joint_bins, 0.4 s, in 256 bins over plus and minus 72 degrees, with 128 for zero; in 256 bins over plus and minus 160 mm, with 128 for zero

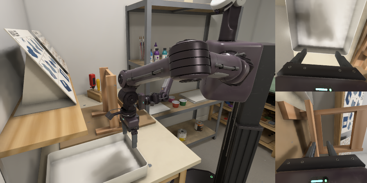R joints 63 41 -123 94 55 -13 -24, 577 -53 120, 83 56 0, 0 0 100, 36. L joints 113 53 -129 104 -67 9 -3, 468 289 115, 0 0 -100, 63 -78 0, 100. Torso joints 739. Base. Camera 294 861 574, 21 -91 -36, -97 -22 -1

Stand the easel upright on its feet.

128 128 128 128 128 128 128 84 116 127 132 123 132 122 126 231 128 128 128 128
